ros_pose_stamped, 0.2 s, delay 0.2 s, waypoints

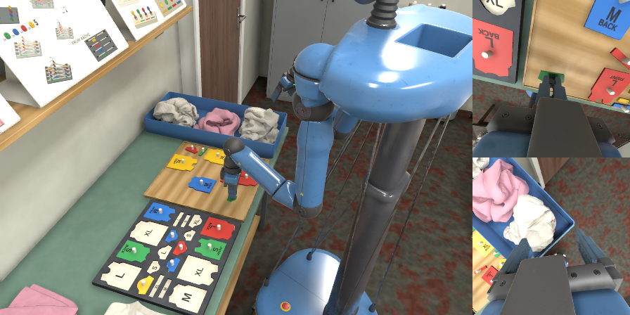R 517 -308 227, 41 -9 -91, -21 -98 0, 94. L 352 228 74, 0 -1 -100, 49 -87 1, 11. Base. Camera -355 1058 1105, 51 -60 -62, -75 -66 2
right_pose: {position: {x: 0.5169, y: -0.3082, z: 0.2274}, orientation: {x: 0.971, y: -0.102, z: 0.216, w: 0.022}}
right_gripper: {position: 0.0940}
left_pose: {position: {x: 0.3521, y: 0.2277, z: 0.0738}, orientation: {x: 0.968, y: 0.253, z: 0.000, w: 0.004}}
left_gripper: {position: 0.0109}
base: {forward: 0.0000, left: 0.0000, turn_left: 0.000}

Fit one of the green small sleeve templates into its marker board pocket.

right_pose: {position: {x: 0.5172, y: -0.3082, z: 0.2272}, orientation: {x: 0.973, y: -0.100, z: 0.208, w: 0.021}}
left_pose: {position: {x: 0.3515, y: 0.2866, z: 0.0736}, orientation: {x: 0.964, y: 0.267, z: 0.002, w: 0.000}}
left_gripper: {position: 0.0000}
base: {forward: 0.0002, left: -0.0003, turn_left: 0.000}
